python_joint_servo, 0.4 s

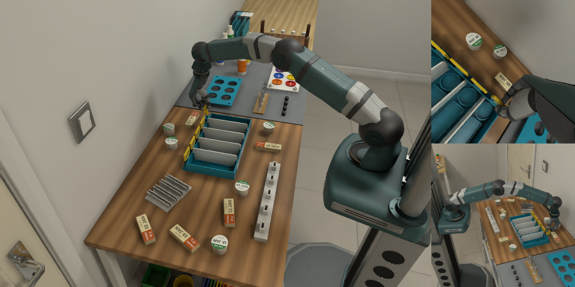R joints 10 62 49 66 -24, 691 -109 92, -53 -16 -83, 81 19 -55, 0, tips 17 45 122, 18 59 108, 6 44 74. Torso joints 667. Base. Camera 107 856 866, 37 -66 -65, -87 -49 -1
arm.servo_j([0.172, 1.076, 0.852, 1.146, -0.422])
arm.gripper.move(0.000)
arm.move_thumb(0.017, 0.045, 0.122)
arm.move_index(0.018, 0.059, 0.108)
arm.move_middle(0.006, 0.044, 0.074)
torso.move(0.667)
base.move(0.000, 0.000, 0.000)

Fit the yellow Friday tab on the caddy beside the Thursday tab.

arm.servo_j([0.171, 1.067, 0.934, 1.040, -0.426])
arm.move_thumb(0.018, 0.052, 0.119)
arm.move_index(0.019, 0.058, 0.108)
arm.move_middle(0.006, 0.044, 0.075)
